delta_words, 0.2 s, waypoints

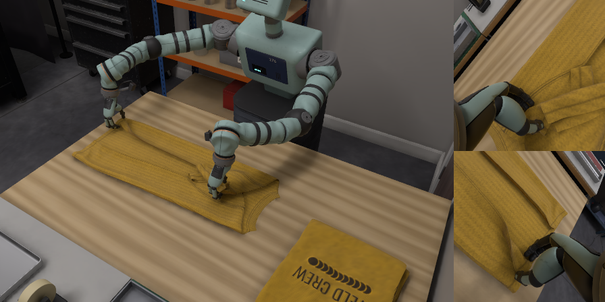R -400 893 1227, 22 90 37, -46 43 -77, 30, tips 13 18 104, 18 61 105, 3 61 105. L -13 887 875, 22 90 37, 46 -44 77, 30, tips 13 -18 105, 18 -61 105, 3 -61 105. Base. Camera 923, 0 65 76, 100 -1 0

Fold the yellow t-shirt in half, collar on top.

R right 1 close 1t500500500i500501500m500500500 L right 0 close 1t500501500i500500500m500500500 B500500500
